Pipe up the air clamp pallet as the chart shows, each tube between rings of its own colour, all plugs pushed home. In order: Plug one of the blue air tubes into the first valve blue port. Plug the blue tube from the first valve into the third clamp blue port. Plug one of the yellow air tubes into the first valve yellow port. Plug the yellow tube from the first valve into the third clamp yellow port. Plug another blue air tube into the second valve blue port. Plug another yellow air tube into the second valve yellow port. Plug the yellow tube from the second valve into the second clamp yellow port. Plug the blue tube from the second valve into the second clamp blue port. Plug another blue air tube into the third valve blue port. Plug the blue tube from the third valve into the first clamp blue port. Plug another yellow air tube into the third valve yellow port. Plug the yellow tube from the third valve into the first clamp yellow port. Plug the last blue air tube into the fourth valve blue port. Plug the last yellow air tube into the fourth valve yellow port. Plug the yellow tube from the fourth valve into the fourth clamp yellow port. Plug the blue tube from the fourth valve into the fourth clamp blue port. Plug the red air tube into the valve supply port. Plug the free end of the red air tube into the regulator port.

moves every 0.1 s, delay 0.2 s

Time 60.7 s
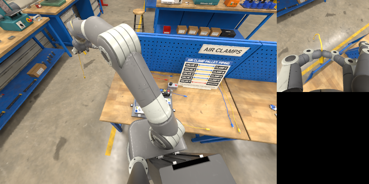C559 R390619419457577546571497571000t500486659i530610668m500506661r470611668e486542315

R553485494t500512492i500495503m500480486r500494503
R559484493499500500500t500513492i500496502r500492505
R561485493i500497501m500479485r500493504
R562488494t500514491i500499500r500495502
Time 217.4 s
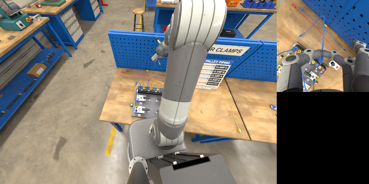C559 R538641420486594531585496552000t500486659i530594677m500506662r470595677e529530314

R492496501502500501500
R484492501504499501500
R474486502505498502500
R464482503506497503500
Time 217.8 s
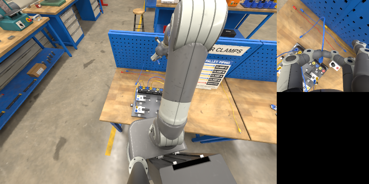C559 R534640421485593533585495553000t500486659i530594677m500506662r470595677e528529312

R454479504508497504500
R447477504509496505500
R442479503508495505500
R441482504507495504500t500515490m500476483
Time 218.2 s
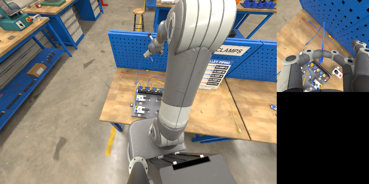C559 R515631423478588543582494556000t500486659i530594677m500506662r470595677e526526305

R440486504505495503500t500514491m500478484
R438488503503495502500
R438491503501495501500
R438494502500495500500
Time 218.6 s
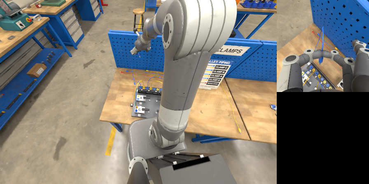C559 R488624424471583547578493562000t500486659i530594677m500506662r470595677e522525303

R438496501501495500500
R437496501501495501500
R437496501500496501500
R438497501500496500500
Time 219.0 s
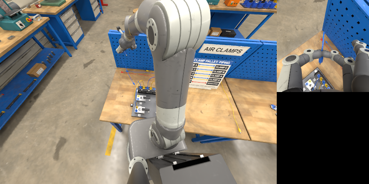C559 R460621425467583545573492568000t500486659i530594677m500506662r470595677e513528307

R437498501501495500500
R438497501501496501500
R438497501500496501500t500516489m500475481
R438497501500496501500t500514491m500478484r500499500
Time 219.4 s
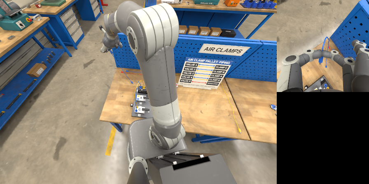C559 R432620425464583543569493572000t500486659i530594677m500506662r470595677e501534312

R438497501501497500500t500515490m500476483
R440497501501497500500
R446497500t500514491m500478484
R456498501t500516489m500475481r500501500
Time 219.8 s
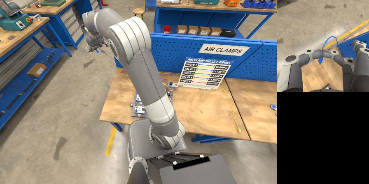C559 R404619425463583541565492576000t500486659i530594677m500506662r470593677e487544318

R468498501t500514491m500478484
R478498501t500516489m500475481
R489498500i500499500r500499500
Rt500514491m500478484r500498500
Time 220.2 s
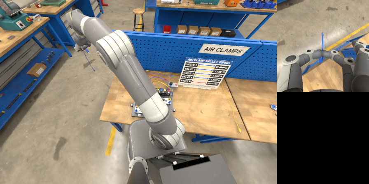C559 R388618425462583541565492576000t500487659i530594677m500506662r470595677e477553321

R501499500r500499500
Ri500501500r500501500
hold
hold
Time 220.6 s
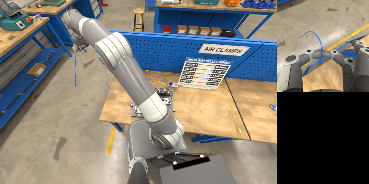C559 R387618425462583541565492576000t500486659i530593677m500506662r470593677e477553321

hold
R501499501
Ri500500499
hold
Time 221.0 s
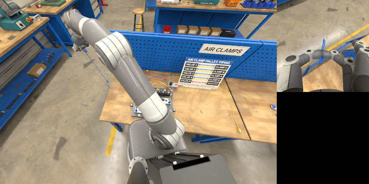C559 R388618426462583541565492576000t500486659i530594677m500506662r470594677e477553321

R500500500
Ri500501500
R502500500
R509497499
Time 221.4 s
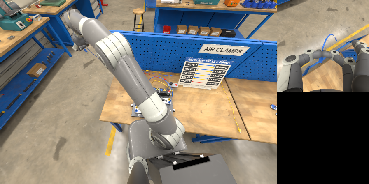C559 R388618426462583541565492576000t500486659i530594676m500506662r470594677e477553321

R518494497
R529491496
R539489495
R549486494t500515490m500476483
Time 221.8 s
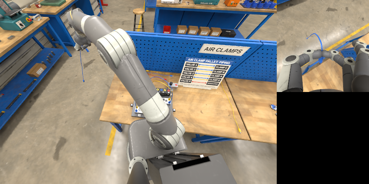C559 R395616425462583541565492576000t500486659i530595676m500506662r470594677e482547319

R557484493
R561484493t500518488m500473479
R561486493t500520486m500470475
R561490494t500522484m500467471
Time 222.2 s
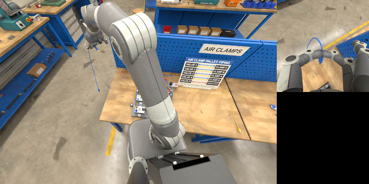C559 R419610422461582542565492576000t500487659i530595676m500506662r470594677e497535311

R562492495t500524482m500464467
R563495496t500526479m500461463
R563499496
R562503497t500526480
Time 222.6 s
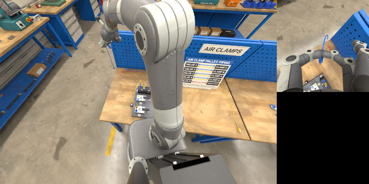C559 R447606420461582542565492576000t500487659i530595676m500505661r470594677e512527303

R562506498t500524482i500499500m500464468
R562510498499498499500r500499500
R561513499498495499500
R560517500497493498500t500526480m500461464
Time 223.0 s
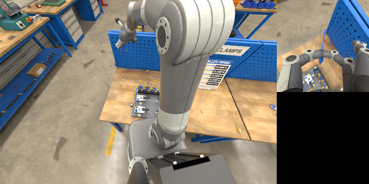C559 R474609419461583541564492577000t500487659i530594677m500505661r470594677e521524298

R559521500497491497500i500501500r500501500
R558525499497489496500
R557528499497488496500
R555530500497488496500
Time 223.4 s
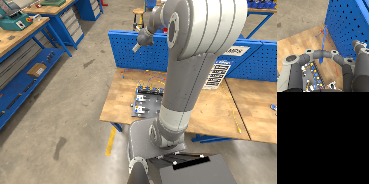C559 R501618418460586532553493585000t500487659i530595676m500505661r470594677e527525303

R553533500497487496500
R552535500497487495500
R551536500498487495500
R550537499498486495500
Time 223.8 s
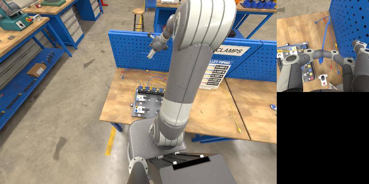C559 R525632418460589520535494594000t500487659i530595676m500505661r470594677e533531315

R549538498498487495500
R547540498499487495500
R546541497499487495500
R545542497499488495500
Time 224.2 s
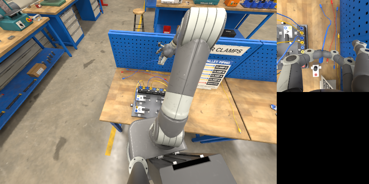C559 R546649417463592510514495599000t500487659i530595676m500505661r470594677e542539328

R544544497500489496500
R543545496500490497500
R540543495500492498500
R530537492501495499500
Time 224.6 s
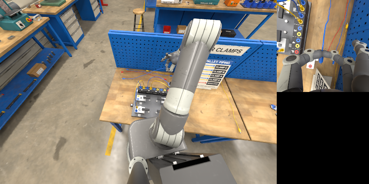C559 R566669415466594502496496600000t500487659i530595676m500505661r470594677e553551339

R518530489501497501500
R503519485500498508500
R490510483499498515500t500523482i500498501m500464468r500498500
R480502481499497522500t500520485i500495502m500468473r500497501
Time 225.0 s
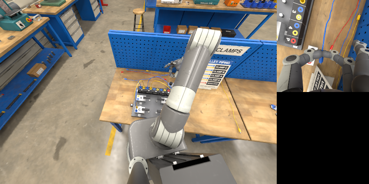C559 R575682411462592500489495599000t500487659i530595676m500505661r470594677e562559342

R472497481499496527500t500519486i500496501m500470475r500497501
R470495481498496529500t500522484i500499500m500467472r500499500
R470497481498496530500t500524482i500502499m500464468r500501499
R470499481498496531500t500526479i500503499m500461463r500503499
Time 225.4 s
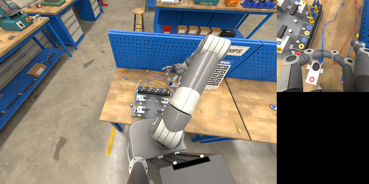C559 R563682402431572495486493599000t500487659i530590678m500506662r470591678e575567341

R469501481498496530500i500503499
R468504480498496528500e523541504
R468506480498496525500
R470507481499497517500
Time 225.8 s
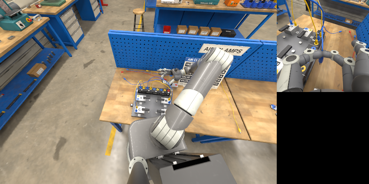C559 R549682393407536489484488598000t500487659i530594677m500505661r470594677e587583341

R473508483499499509500
R478508485
R484506490500500501500t500523482i500499500m500464468r500498501
R493503495t500521485i500495502m500468473r500495502
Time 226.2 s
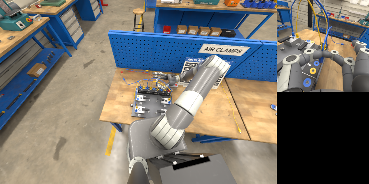C559 R537685386403519486484487598000t500487659i530594677m500505661r470594677e590590342

Rt500518488i500493503m500472479r500494502
Rt500515490i500495502m500477483
Rt500514491i500500499m500478485r500499500
Ri500504498m500478484r500503499
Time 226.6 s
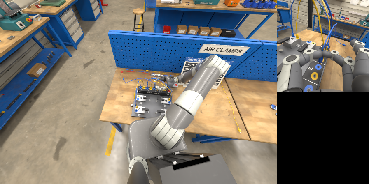C559 R535686384403519486484487598000t500487659i530588679m500506662r470589679e590589342

Ri500505498r500504498
Ri500504499r500504498
R499500499r500503499
Ri500502499
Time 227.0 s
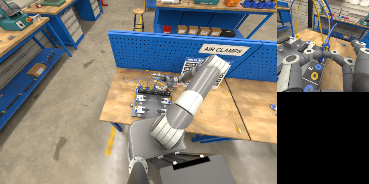C559 R535686384403519486484487598000t500487659i530593677m500506662r470592677e590589342

hold
hold
R502502501498500502500
R505505501496500504500
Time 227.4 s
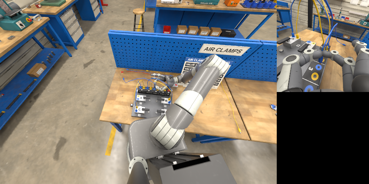C559 R535686384403519486484487598000t500487659i530594676m500506662r470594677e590589342

R506508501495500505500
R505510501495500505500r500501500
R501508501
R497506500
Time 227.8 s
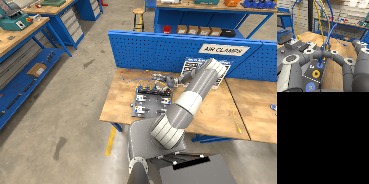C559 R537689385402512485484492598000t500487659i530594676m500506662r470594677e592598343

R495505499
R496506499
R498505500
R499504500
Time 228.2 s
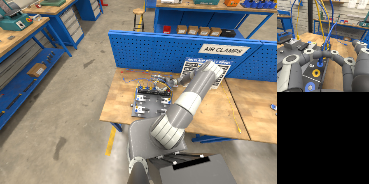C559 R536691385402511485484493598000t500487659i530594676m500506662r470595677e592600344

R500505499t500515489m500476482
R501505499t500518487m500472478
Rt500520485m500469474
R501503500t500522483m500466470
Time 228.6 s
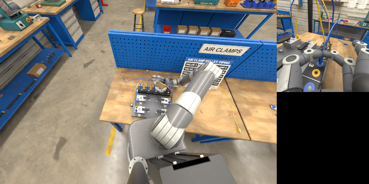C559 R536693385402511485484493598000t500487659i530594676m500506662r470595677e592601344

Rt500524481m500464467
Rt500526479m500461463
hold
R500502500501500499500
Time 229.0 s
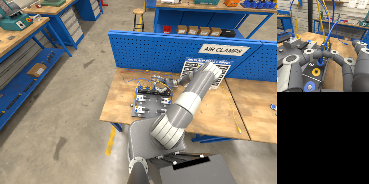C559 R536693385402511485484493599000t500487659i530594676m500505662r470595677e592602344

R500503499502500497500
R500503499503500496500
R500503499503500495500
R500504500503500495500
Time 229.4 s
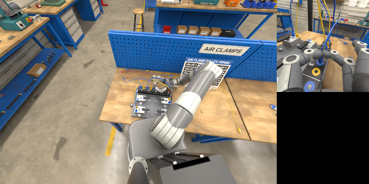C559 R536693385402514486484491598000t500487659i530594676m500505662r470595677e591599344

R500504500503499496500
R500504499503499496500
R500505499503500495500
R500505499503500495500
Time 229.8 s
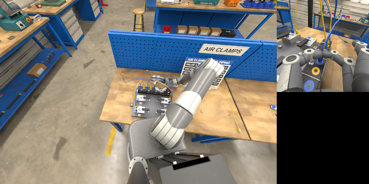C559 R535693385403521486483488598000t500487659i530594676m500505662r470595677e590595344

R500506499503500495500
R501506500503500495500
R501506500502500495500
R501507500503500495500
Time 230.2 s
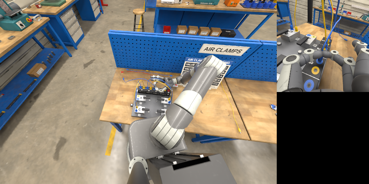C559 R535694385405528488483485597000t500487659i530594676m500505662r470595677e589590344

R501508500503499496500
R500507499503499496500
R500506500503500496500
R500510500502500497500
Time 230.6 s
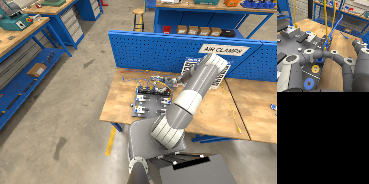C559 R535694385407535488481482597000t500487659i530594676m500505662r470595677e587586343

R500513500
R500514501
hold
R501513501
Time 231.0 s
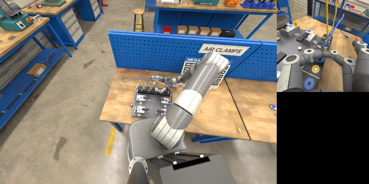C559 R535695385407536489481481596000t500488658i530594676m500505661r470595677e586585344

hold
Rm500462465r500500499
R501509501t500517486i500508496m500473476r500508496
R501505501t500501495i500520489m500497492r500520488e497500502
R501502501t500488500i500524486m500516498r500522486
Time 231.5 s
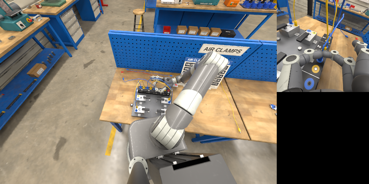C559 R535695385408537489481481596000t500487659i530596675m500506661r470596676e586585344

R502499500t500486501i500520487m500518499r500520486
R503498500t500485503i500513490m500519502
R502498500t500492501m500509502r500508494
R507499501t500498500m500502501
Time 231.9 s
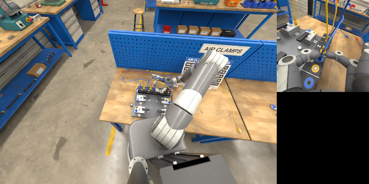C559 R536694384408537489481481596023t500476658i530621660m500522659r470621660e585583343

R515499503
R528497506m500498500
R534495511502498498500t500501500
R516495526507491493500
